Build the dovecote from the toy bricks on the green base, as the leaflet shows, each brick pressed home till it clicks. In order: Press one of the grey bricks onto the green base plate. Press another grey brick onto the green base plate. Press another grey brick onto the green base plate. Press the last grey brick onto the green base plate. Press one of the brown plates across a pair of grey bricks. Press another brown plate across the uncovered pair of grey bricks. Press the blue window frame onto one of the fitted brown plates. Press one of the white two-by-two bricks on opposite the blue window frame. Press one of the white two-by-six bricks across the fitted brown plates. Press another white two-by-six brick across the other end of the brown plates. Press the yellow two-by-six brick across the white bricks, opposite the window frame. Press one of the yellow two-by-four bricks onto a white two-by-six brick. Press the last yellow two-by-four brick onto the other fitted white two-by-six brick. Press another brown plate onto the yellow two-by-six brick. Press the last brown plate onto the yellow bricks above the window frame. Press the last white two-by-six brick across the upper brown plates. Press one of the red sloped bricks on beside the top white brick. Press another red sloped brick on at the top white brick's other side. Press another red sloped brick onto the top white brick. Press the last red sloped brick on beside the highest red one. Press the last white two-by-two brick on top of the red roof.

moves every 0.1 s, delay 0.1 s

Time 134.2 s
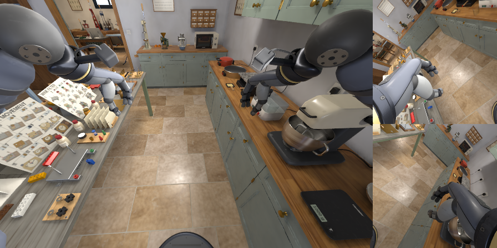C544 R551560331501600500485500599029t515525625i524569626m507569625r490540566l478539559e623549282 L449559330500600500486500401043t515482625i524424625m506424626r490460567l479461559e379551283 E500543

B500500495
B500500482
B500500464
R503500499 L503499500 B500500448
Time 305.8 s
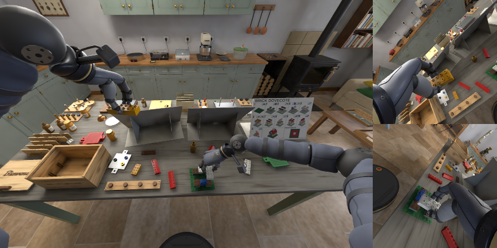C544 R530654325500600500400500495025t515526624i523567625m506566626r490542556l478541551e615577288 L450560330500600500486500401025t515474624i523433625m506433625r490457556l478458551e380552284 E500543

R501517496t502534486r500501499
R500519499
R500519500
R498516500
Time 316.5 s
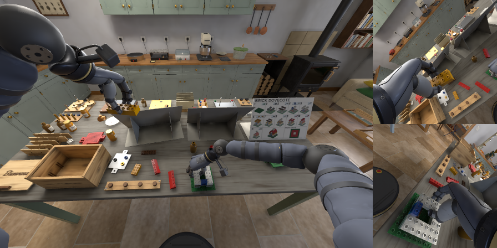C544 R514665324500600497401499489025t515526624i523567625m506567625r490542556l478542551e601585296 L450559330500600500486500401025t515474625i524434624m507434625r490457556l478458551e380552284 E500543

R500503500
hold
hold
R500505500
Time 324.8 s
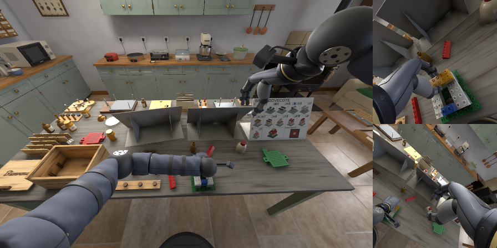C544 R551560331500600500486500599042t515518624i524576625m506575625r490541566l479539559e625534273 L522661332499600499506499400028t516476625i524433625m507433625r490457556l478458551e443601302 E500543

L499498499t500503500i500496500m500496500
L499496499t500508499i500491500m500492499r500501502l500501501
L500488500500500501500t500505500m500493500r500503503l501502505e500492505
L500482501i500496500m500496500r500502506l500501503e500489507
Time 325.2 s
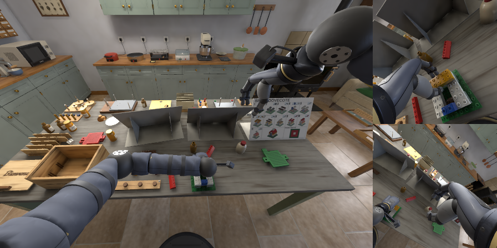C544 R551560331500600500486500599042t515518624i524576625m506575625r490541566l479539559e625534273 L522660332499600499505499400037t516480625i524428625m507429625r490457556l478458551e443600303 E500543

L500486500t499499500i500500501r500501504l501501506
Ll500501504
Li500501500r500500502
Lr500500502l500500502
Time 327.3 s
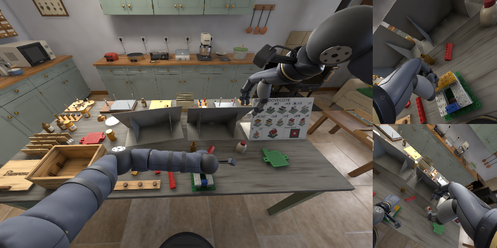C544 R551559331500600500486500599042t515518624i524576625m506575625r490541566l479539559e625534273 L522655332498600499505499400000t523454582i517449625m506456578r490460571l478461561e443597304 E500543

L500505497501500499500t498501499
L500509494501500498500i500499500
L500511496
L499510500i500498501
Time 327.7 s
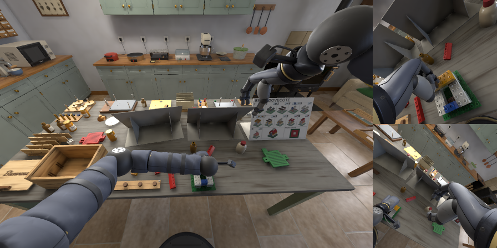C544 R551559331500600500486500599042t515518624i524576625m506575625r490541566l479539559e625534273 L522657331500600500505500400000t522456581i517454624m506457574r490460566l478461560e443599303 E500543

L499510502i500498501
L499513502i500498501
L499516502i499496501
L499518501
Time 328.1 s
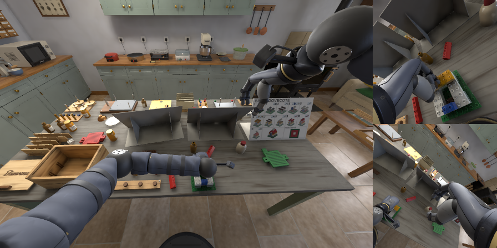C543 R551559331500600500486500599042t515518624i524576625m506575625r490541566l479539559e626534274 L522660333501600501506501400000t521456581i519459622m506457574r490460566l478461560e443600303 E500543

L499521501i498493503
L499522499i498488505
L500522497i497485507
L500520496t500499500
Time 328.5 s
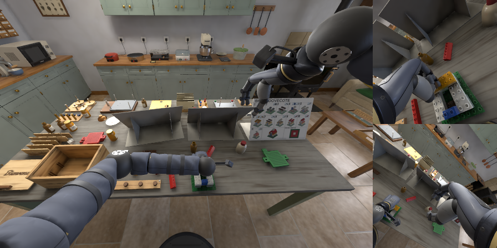C543 R551559331500600500486500599042t515518624i524576625m506575625r490541566l479539559e626534274 L522661335502600501505501400000t521458581i520466618m506457574r490460566l478461560e443601304 E500543

L501512494i497482507
L501503492i496482507e502499501
L501494493i496482506e502495503
L501488496i497483505
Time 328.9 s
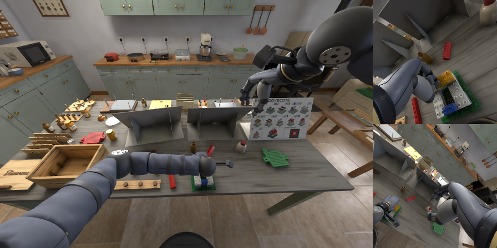C543 R551559331500600500486500599042t515518624i524576625m506575625r490541566l479539559e626534273 L522659332501600500505500400000t521457581i518458622m506457574r490460566l478461560e443600303 E500543

L500489498i497484504
Li498492502
R499500499 Li501505499
hold
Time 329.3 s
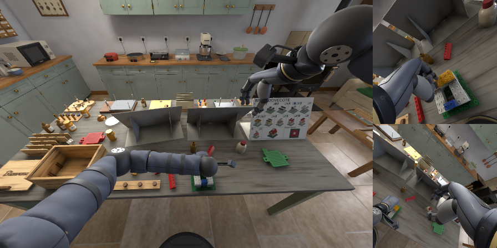C544 R551559331500600500486500599042t515518624i524576625m506575625r490541566l479539559e625534273 L522656331500600500505500400000t521456580i515441627m506457574r490460566l478461560e443599304 E500543

L499500501i501508498
L495499499i501506498
L491498498
L491501498
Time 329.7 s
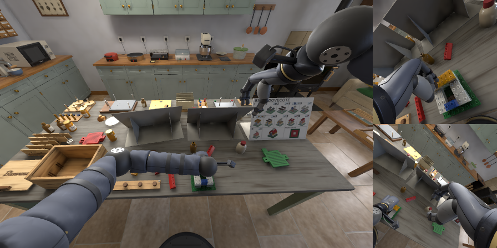C544 R551560331500600500486500599042t515518624i524576625m506575625r490541566l479539559e625534273 L521656331500600500505500400000t521456580i517450625m506457574r490460566l478461560e441598304 E500543

L493504499
L496507499
R501500500 L500508500
L500508501
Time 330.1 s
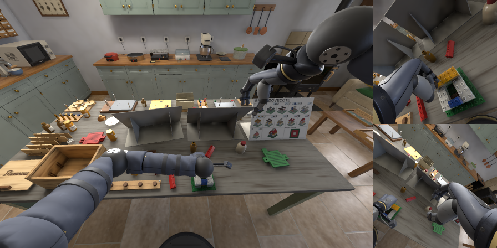C544 R551559331500600500486500599042t515518624i524576625m506575625r490541566l479539559e626534273 L518658330500600500505500400000t521456580i517453624m506457574r490460566l478461560e439600303 E500543

L500507502
L499508502i499497501
L499510502i499497501
L499512502
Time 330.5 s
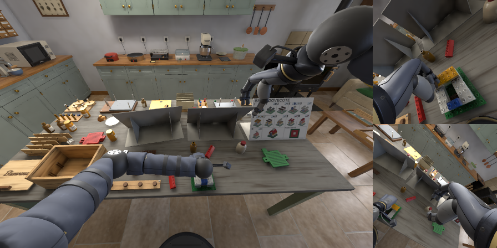C543 R551559331500600500486500599042t515518624i524576625m506575625r490541566l479539559e626534273 L518659332500600500506500400000t521456580i518456623m506457574r490460566l478461560e439600303 E500543

L499515501
L499517500i499492503
L499519499i498489504e502504498
L500519498i498487506
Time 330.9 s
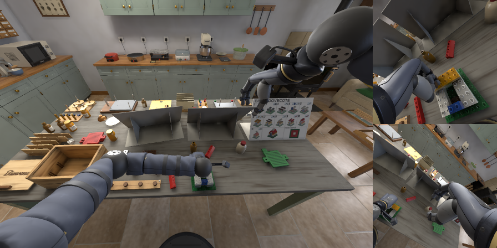C543 R551559331500600500486500599042t515518624i524576625m506575625r490541566l479539559e626534274 L518660334501600501506501400000t521456580i519462620m506457574r490460566l478461560e439601303 E500543

L500516495i497484507
L501508492i497482508
L502499491i496481507
L501491494500500502500i498488504
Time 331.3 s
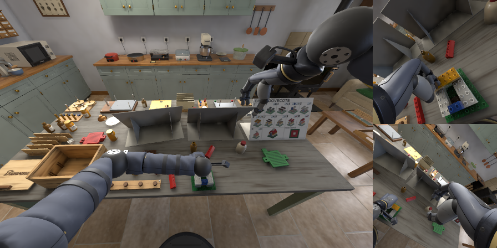C543 R551559331500600500486500599042t515518624i524576625m506575625r490541566l479539559e626534274 L518660333502600500505500400000t521457581i519460622m506457574r490460566l478461560e439600304 E500543

L501485497i498489503
L500486498i499496501
R498499499 Li500501500
Li501503499
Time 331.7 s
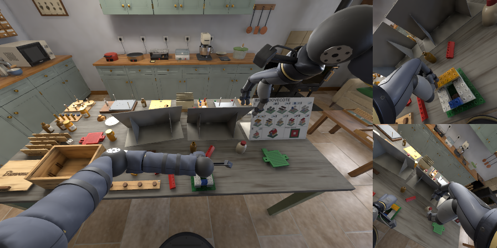C544 R551559330500600500486500599042t515518624i524576625m506575625r490541566l479539559e625534273 L518655330500600500505500400000t521456580i517449626m506457574r490460566l478461560e439598303 E500543

hold
hold
hold
L500502504i500501500
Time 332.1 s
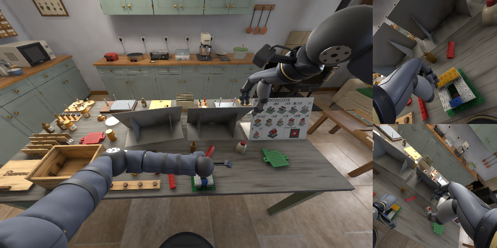C544 R551559331500600500486500599042t515518624i524576625m506575625r490541566l479539559e625534273 L518655330500600500505500400000t521456580i518452625m506457574r490460566l478461560e439598303 E500543

R500500499 L500505507e501497502
L500507506
L501507504
L501508502
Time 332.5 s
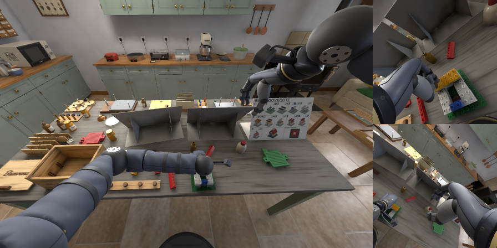C544 R551559331500600500486500599042t515518624i524576625m506575625r490541566l479539559e625534273 L518656332500600500505500400000t521456580i518452625m506457574r490460566l478461560e439598304 E500543

L500508501
R500500499 L499510500499500500500i499498501
L498513500
L498516501
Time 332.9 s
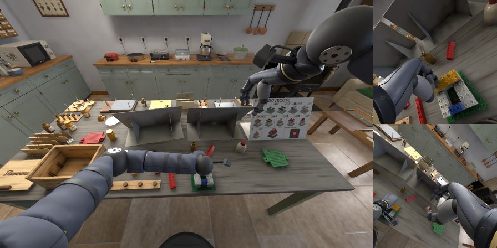C543 R551559331500600500486500599042t515518624i524576625m506575625r490541566l479539559e626534274 L519658334501600501505501400000t521456580i518456623m506457574r490460566l478461560e440599304 E500543

L498518501i499497501
L498519500i499497501
L498522499
L498525499
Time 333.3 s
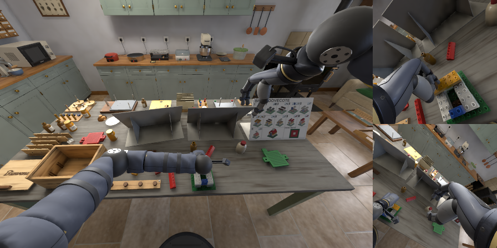C543 R551559331500600500486500599042t515518624i524576625m506575625r490541566l479539559e626534274 L518659336501600501505501400000t521457581i518458622m506457574r490460566l478461560e440599304 E500543

L498528499i498492503
Li498489504
L499525495
L500517491i497485506
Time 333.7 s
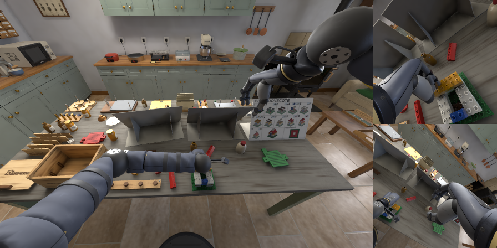C543 R551559331500600501486499599042t515518624i524576625m506575625r490541566l479539559e626534274 L518660338502600502506502400000t521458581i519463620m506457574r490460566l478461560e440599304 E500543

L500507489i497483506e502501500
L500497490i497484505e501497502
L500491493i497485504e500495502
L499490497i498488503
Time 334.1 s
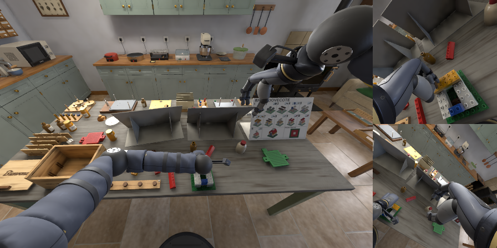C544 R551559330500600500486500599042t515518624i524576625m506575625r490541566l479539559e625534273 L518657333500600499505499400000t521456580i516448626m506457574r490460566l478461560e439598304 E500543

R498499499 Li501504499
Li502511497
Li502510498
L500500501
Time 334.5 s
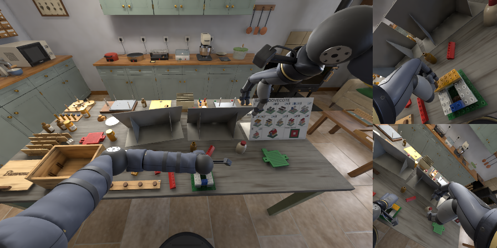C544 R551559331500600500486500599042t515518624i524576625m506575625r490541566l479539559e626534273 L518656333500600500505500400000t521456580i517448626m506457574r490460566l478461560e439598304 E500543

hold
L499493500
L500480499
L500472500
